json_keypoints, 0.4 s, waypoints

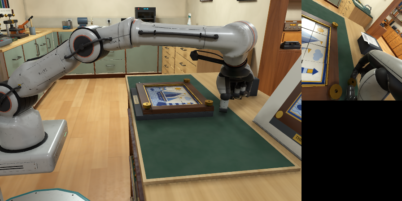R 785 -110 15, 1 0 -100, 50 87 1, 9, tips 24 44 154, 26 85 156, 9 63 90, -14 59 81, -31 59 73. Base. Camera 427 -855 346, 12 93 -36, 99 -13 1
{"arm": {"points": [784.0, -109.9, 134.7, 777.8, -122.1, 14.7, 792.1, -97.3, 14.8], "thumb": [23.8, 44.1, 153.8], "index": [26.2, 85.5, 155.8], "middle": [8.9, 62.7, 90.4], "ring": [-14.3, 58.6, 80.5], "little": [-30.9, 59.2, 72.9]}, "base": [0.0, 0.0, 0.000]}

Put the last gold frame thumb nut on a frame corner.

{"arm": {"points": [776.9, -103.5, 192.2, 773.4, -112.0, 72.1, 783.0, -94.4, 72.2], "thumb": [26.3, 59.7, 147.4], "index": [28.3, 71.0, 148.9], "middle": [8.9, 63.3, 89.9], "ring": [-14.4, 59.6, 79.9], "little": [-30.3, 59.0, 73.2]}}
